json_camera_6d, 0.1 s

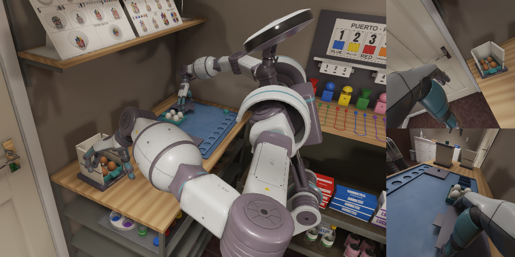R -38 -149 2013, 23 88 41, -50 47 -73, 119, tips 21 -13 152, 30 135 150, 6 128 155. L -274 141 966, -6 86 51, 96 20 -22, 119, tips 22 14 152, 30 -130 154, 6 -130 154. Base. Camera 931, 5 -86 -51
{"right": {"position": [-0.038, -0.149, 2.013], "rotation": [0.837, 0.035, -0.545, -0.496, 0.468, -0.732], "gripper": 0.119, "thumb": [0.021, -0.013, 0.152], "index": [0.030, 0.135, 0.150], "middle": [0.006, 0.128, 0.155]}, "left": {"position": [-0.274, 0.141, 0.966], "rotation": [0.289, -0.472, 0.833, 0.955, 0.201, -0.218], "gripper": 0.119, "thumb": [0.022, 0.014, 0.152], "index": [0.030, -0.130, 0.154], "middle": [0.006, -0.130, 0.154]}, "base": [0.000, 0.000, 0.000]}

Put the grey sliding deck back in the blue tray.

{"right": {"position": [-0.038, -0.150, 2.012], "rotation": [0.838, 0.037, -0.545, -0.496, 0.468, -0.731], "gripper": 0.119, "thumb": [0.021, -0.012, 0.152], "index": [0.030, 0.135, 0.149], "middle": [0.006, 0.129, 0.155]}, "left": {"position": [-0.274, 0.141, 0.966], "rotation": [0.289, -0.472, 0.833, 0.955, 0.201, -0.217], "gripper": 0.119, "thumb": [0.022, 0.014, 0.152], "index": [0.030, -0.130, 0.154], "middle": [0.006, -0.130, 0.154]}, "base": [0.000, 0.000, 0.000]}
